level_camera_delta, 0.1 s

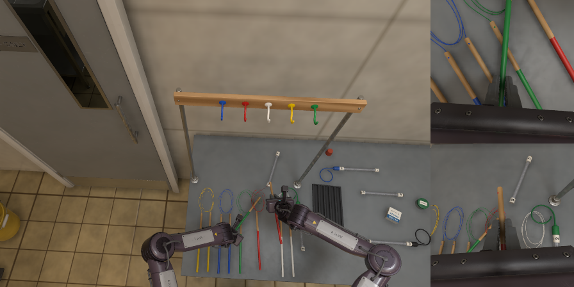R 267 1336 405, -9 80 60, 99 4 11, 9. L 90 1494 274, 19 95 24, 79 0 -61, 9. Base. Camera 1533, 0 89 45, 100 0 0

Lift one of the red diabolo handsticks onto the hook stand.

R512456499501494502491 L500500500500500500491 B500500500
